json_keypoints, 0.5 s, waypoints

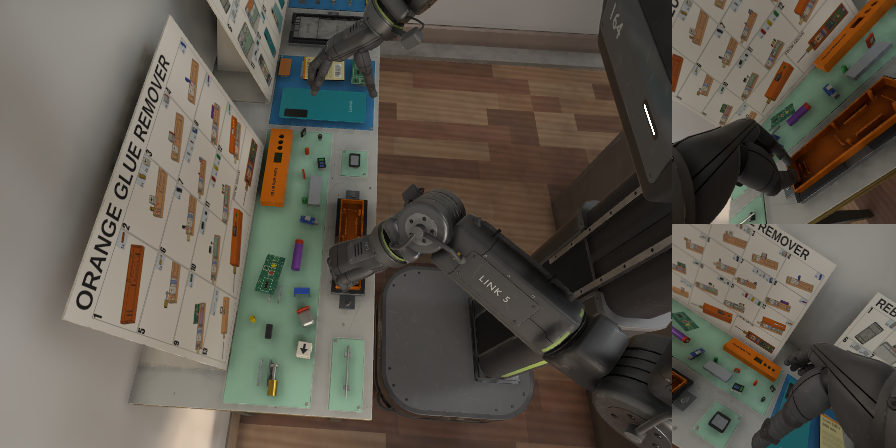R 376 -227 144, 0 21 -98, 100 0 0, 81, tips 13 -10 103, 18 89 104, 3 90 105, -11 90 102, -24 88 86. L 349 61 36, -1 12 -99, -100 -8 0, 2, tips 13 -29 104, 14 -48 105, 5 -38 52, -9 -35 47, -18 -35 43. Base. Camera 369 298 687, 1 -45 -89, -100 -6 2
{"right": {"points": [376.1, -252.6, 261.2, 326.0, -227.2, 143.9, 426.5, -227.6, 143.9], "thumb": [12.6, -10.5, 103.3], "index": [17.7, 89.1, 104.2], "middle": [3.3, 89.7, 105.2], "ring": [-10.5, 90.0, 102.1], "little": [-23.7, 87.9, 85.7]}, "left": {"points": [350.4, 46.8, 155.1, 338.6, 60.6, 36.0, 360.2, 62.3, 36.0], "thumb": [12.9, -28.8, 103.8], "index": [14.1, -48.4, 105.2], "middle": [5.4, -37.6, 52.3], "ring": [-8.8, -35.2, 47.1], "little": [-18.3, -35.1, 42.5]}, "base": [0.0, 0.0, 0.000]}

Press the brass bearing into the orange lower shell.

{"right": {"points": [376.1, -252.4, 261.1, 326.0, -227.2, 143.7, 426.6, -227.7, 143.7], "thumb": [12.5, -10.3, 103.3], "index": [17.8, 89.0, 104.3], "middle": [3.3, 89.6, 105.3], "ring": [-10.6, 89.9, 102.2], "little": [-23.7, 87.8, 85.8]}, "left": {"points": [349.3, 64.8, 153.0, 340.2, 58.9, 33.0, 360.0, 61.8, 33.1], "thumb": [14.0, -37.5, 101.1], "index": [15.5, -38.5, 101.2], "ring": [-9.0, -35.3, 47.1], "little": [-17.9, -34.6, 42.8]}}
